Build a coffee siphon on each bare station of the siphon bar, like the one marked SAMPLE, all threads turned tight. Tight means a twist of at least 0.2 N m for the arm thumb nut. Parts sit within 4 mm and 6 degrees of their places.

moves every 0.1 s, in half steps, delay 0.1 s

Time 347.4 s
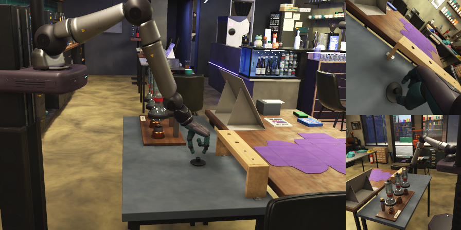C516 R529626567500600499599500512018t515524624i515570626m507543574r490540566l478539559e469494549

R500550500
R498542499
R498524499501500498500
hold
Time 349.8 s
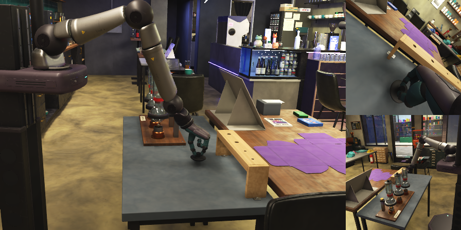C516 R530625567500600500599500513005t516532624i516559625m507545563r490543556l478542551e468493547

R495366507500490500500
R487362519500488500500
R476366535500486500500
R464374552502486501500
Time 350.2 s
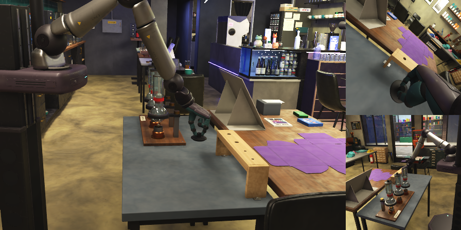C516 R528603569501600500598499519005t516532624i516559625m507545563r490543556l478542551e459475548

R453384567502486501500
R447392577502484501500
R443398586500484500500
R440406592499484502500
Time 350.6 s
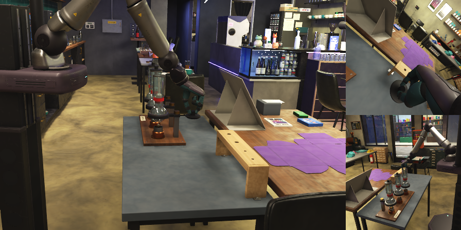C516 R520584581500600501596499527005t516532624i516559625m507545563r490543556l478542551e448459554

R439410593499484502500
R436414596500484500500
R436416596500484500500
R433418597502484501500
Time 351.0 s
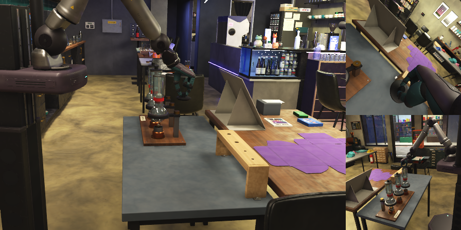C516 R510570597500600500593499536005t516532624i516559625m507545563r490543556l478542551e435448564

R433418597502484501500
R435418598502484501500
R434420600500486500500
R432424601500486500500
